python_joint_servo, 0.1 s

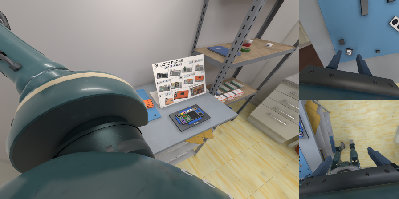R joints 121 41 -89 119 -59 97 -100, 328 -130 370, 0 0 -100, 0 -100 0, 110. L joints 41 133 -127 123 84 -12 39, -42 501 45, 0 0 -100, 84 -54 0, 47. Torso joints 479. Base. Head 58 43. Camera 73 70 562, 39 62 -68, 85 -53 0
right.servo_j([2.110, 0.724, -1.549, 2.084, -1.029, 1.694, -1.742])
right.gripper.move(0.110)
left.servo_j([0.718, 2.324, -2.211, 2.151, 1.458, -0.204, 0.682])
left.gripper.move(0.047)
torso.move(0.479)
base.move(0.000, 0.000, 0.000)
head.move(1.015, 0.749)

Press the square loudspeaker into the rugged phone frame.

left.servo_j([0.774, 2.296, -2.252, 2.124, 1.367, -0.213, 0.765])
left.gripper.move(0.035)
